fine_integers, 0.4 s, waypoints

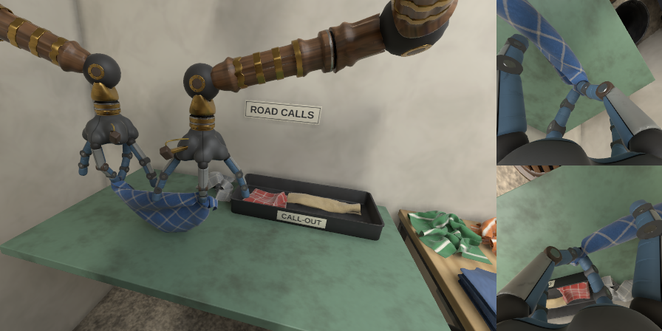R 492 55 169, 0 1 -100, 90 45 0, 0, tips 0 -9 179, 116 0 177, 0 11 179, -116 0 177. L 491 318 177, 0 0 -100, -100 -4 0, 0, tips 0 9 179, 116 0 177, 1 -11 179, -116 0 177. Base. Camera -42 -196 485, 90 22 -36, 26 -96 6
49247,5482,16868,-16538,-26686,-93,42,0,-881,17877,11572,-4,17689,2,1121,17864,-11565,2,17686,49068,31843,17677,-22703,21708,28,13,0,860,17922,11603,-7,17708,58,-1113,17928,-11554,6,17699,0,0,0

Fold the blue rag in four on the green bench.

52735,1525,20607,-13955,-28045,6,0,0,351,17139,11603,-4,17711,39,-608,16829,-11618,2,17668,47239,27632,21153,-19938,24271,16,0,0,-332,17228,11621,-7,17718,18,569,16928,-11518,6,17715,-16,-62,-1
